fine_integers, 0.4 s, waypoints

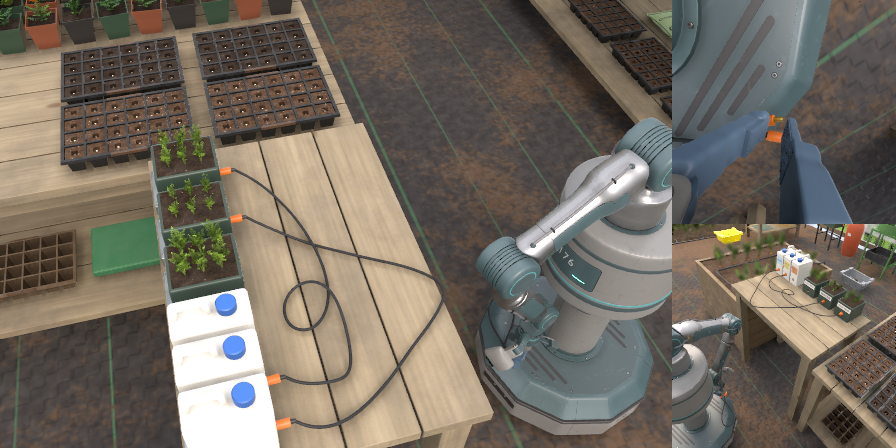R 238 1 247, 9 1 -100, 92 38 9, 20. Base. Camera 1178 537 1973, -34 -56 -76, -86 52 0
23795,63,24650,17132,25500,962,1994,0,0,0

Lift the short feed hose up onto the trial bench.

23939,-173,24492,23206,18602,989,2295,-12,3,-1
